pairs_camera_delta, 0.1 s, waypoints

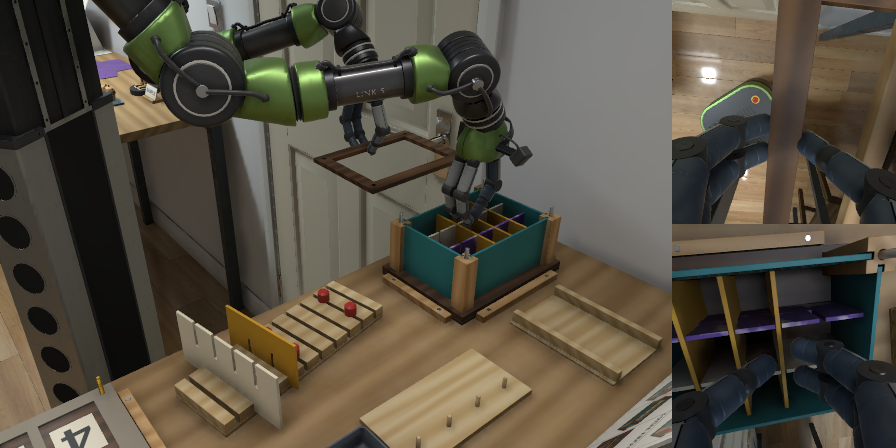R 208 -18 937, -10 91 40, -79 17 -59, 11, tips 0 -15 145, 12 13 146, -12 14 146. L 56 -150 1127, 2 87 49, 61 38 -70, 17, tips 0 18 145, 12 -16 146, -12 -16 146. Base. Camera 566, -2 -87 -49

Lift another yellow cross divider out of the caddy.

R: position x=+0 y=+11 z=+5 rotation rx=+0.3 ry=-0.3 rz=+0.0 grip=-1 thumb thumb_x=+0 thumb_y=+0 thumb_z=+0 index index_x=+0 index_y=+0 index_z=+0 middle middle_x=+0 middle_y=+0 middle_z=+0 | L: position x=-1 y=+0 z=-1 rotation rx=-0.3 ry=+0.2 rz=+0.4 grip=-14 thumb thumb_x=+0 thumb_y=-21 thumb_z=-9 index index_x=+0 index_y=+19 index_z=-8 middle middle_x=+0 middle_y=+18 middle_z=-8 | base forward=-1 left=+0 turn_left=+0.0
